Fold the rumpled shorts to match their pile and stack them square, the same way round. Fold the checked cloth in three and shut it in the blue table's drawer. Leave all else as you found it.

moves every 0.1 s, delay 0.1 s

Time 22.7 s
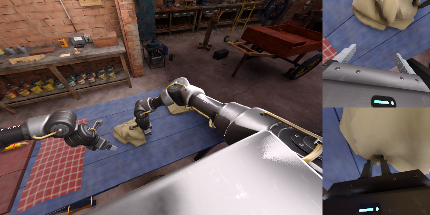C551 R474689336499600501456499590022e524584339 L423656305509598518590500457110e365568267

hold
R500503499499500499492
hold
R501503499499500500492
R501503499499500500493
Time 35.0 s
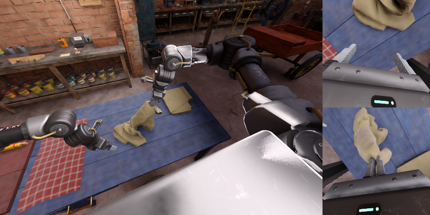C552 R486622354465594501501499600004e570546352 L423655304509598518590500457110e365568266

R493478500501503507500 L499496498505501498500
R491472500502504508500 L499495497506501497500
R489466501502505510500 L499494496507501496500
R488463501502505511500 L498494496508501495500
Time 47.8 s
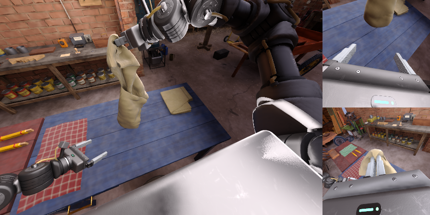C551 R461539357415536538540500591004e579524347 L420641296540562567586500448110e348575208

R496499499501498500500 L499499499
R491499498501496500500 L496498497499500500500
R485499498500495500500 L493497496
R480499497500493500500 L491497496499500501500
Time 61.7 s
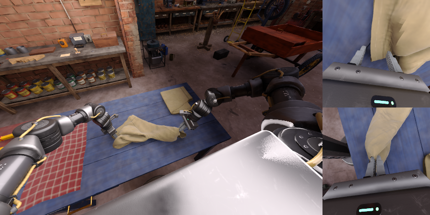C551 R531660331454588487472500596004e616566333 L413690335501600499573499432059e397587287

L500501500501499501492
hold
L500501500500500500500
L499501500
hold
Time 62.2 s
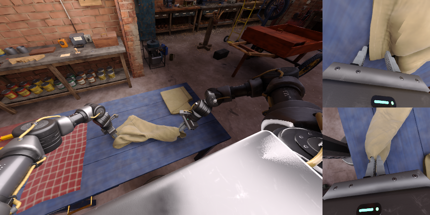C551 R531660331454588487472500596004e616566333 L413690335500600500573499432051e397588287

L499501500500500500493
hold
L499501500500500501497
hold
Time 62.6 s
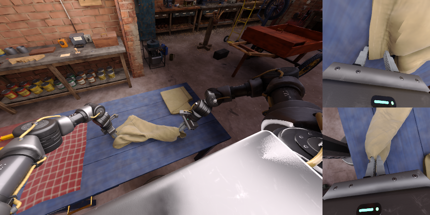C551 R531660331454588487472500596004e616566333 L413690335501600499573499432042e397588287

hold
L499501500501500500495
hold
L499501500500500500497
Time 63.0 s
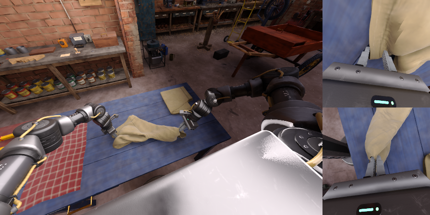C551 R531660331454588487472500596004e615566333 L413690335501600500573499432037e397588286

hold
hold
L499501500500499501495
hold
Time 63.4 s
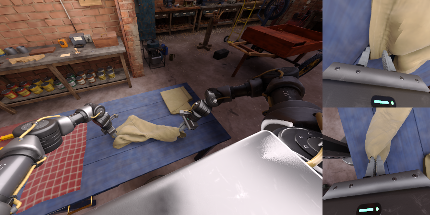C551 R531660331454588487472500596004e616566333 L413690335501600499574499432030e397588287

L499501500501500501497
hold
L499501500500500500500
L499501500500500500494
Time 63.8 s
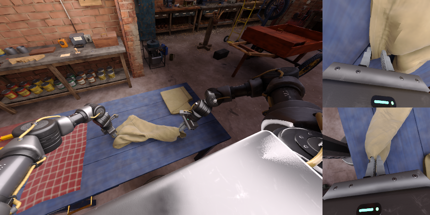C551 R531660331454588487472500596004e616566333 L413690335500600500574500432028e397588287

hold
hold
L499501500500500500492
hold
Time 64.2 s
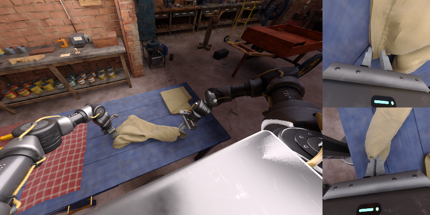C551 R531660331454588487472500596004e616566333 L413690335500600500573500432015e397588286

hold
L500501500500500500493
hold
hold
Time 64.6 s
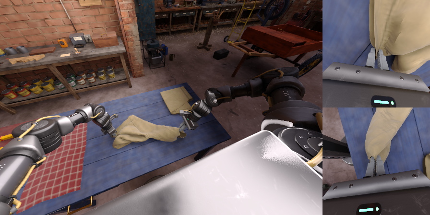C551 R531660331454588487472500596004e616566333 L413690335500600500573499432008e397588286

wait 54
R499504499500500500510 L500494499
R498510499500500500535 L500487500
R498514498 L500478500500500500495
R498515497500501500540 L501472500
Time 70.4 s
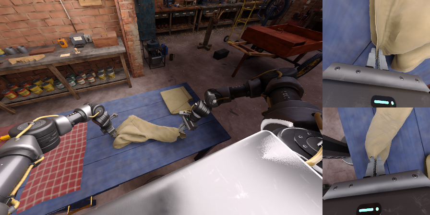C552 R531664330454588486471500596004e614569333 L413685335500600500573499432007e394585286

R500512496500500500540 L502465501
R501507496500500500540 L503462501e489475502
R506498496500500500540 L504460501
R510489496500500500540 L506460501
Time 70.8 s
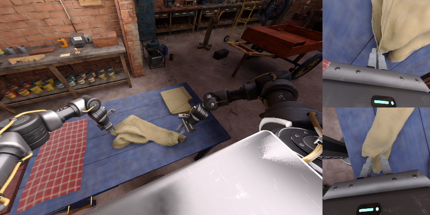C551 R531667329454588486472500596040e615571333 L414672336500600500573500432003e389576287

R515480496501500500540 L508459503e497470507
R517476496500500500540 L510459503e500463509
R517475496500500500540 L511461502e502460509
R515477496500500501533 L511463502e504459507
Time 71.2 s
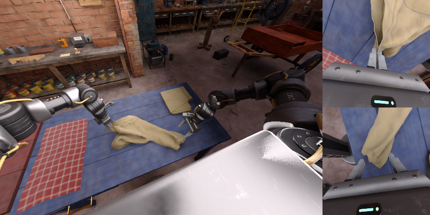C551 R538658327454588487472500596091e622564328 L418653337500600500573500432003e388561289

R510482497500501501500 L510466503501502501500e506459507
R505489498500502501500 L509469502502504502500e504466504
R502493498500503502500 L508470502504507503500
R501494499500505503500 L507470503506509504500
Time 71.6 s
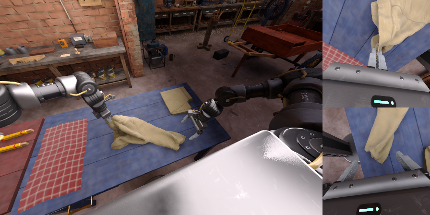C551 R541653326453587488474499596110e627562324 L421641338498600502571503429003e390547291

R500494499500505504500 L507470504507510504500e500476498
R500495499500506504500 L507471504507511504500e503469498
R500495499501506503500 L507472503507511504500e505468498
R499495500501506503500 L508471503507511505500
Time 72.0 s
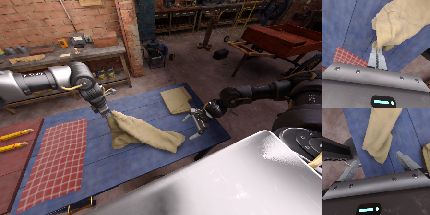C551 R541650326447584493483497598110e631561319 L425628339493599514557516419003e391535290

R499495500501505504500 L508471503507511505500
R499495500500505504500 L507471504506511504500
R499495499500505504500 L507471504507510504500
R499496499500505504500 L507472503507510504500
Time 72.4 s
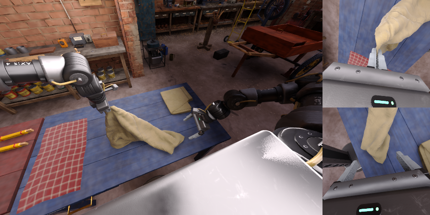C551 R541648326443582497489496599110e634561316 L428617341490597523544525414003e392526288

R499496499501506504500 L507473503507511505500
R499496499501506503500 L508472503507511505500
R499496499500506503500 L508472503507511504500
R498496499500505504500 L508473503507511504500e503480493
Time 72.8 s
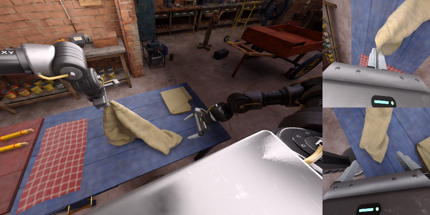C551 R540647326439579503498495600110e637561313 L431606342488593535529537412003e393518286

R498496499501505504500 L507474503507510504500e504480493
R498496499501505504500 L508474503507510505500
R498496499500506504500 L508474503507511505500
R498497498500506503500 L508474503507511504500
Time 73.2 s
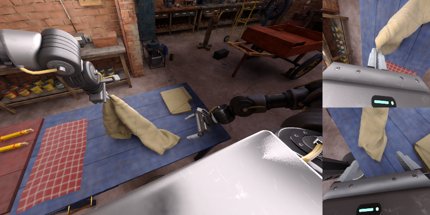C551 R539645325434575509507495600110e639561310 L435594344488587547510548413003e394511283

R497497498500505503500 L508475503507511504500
R496497498501505504500 L507476502507511504500
R496497498501506504500 L508476502507511505500
R497497498501506504500 L508477502507510504500
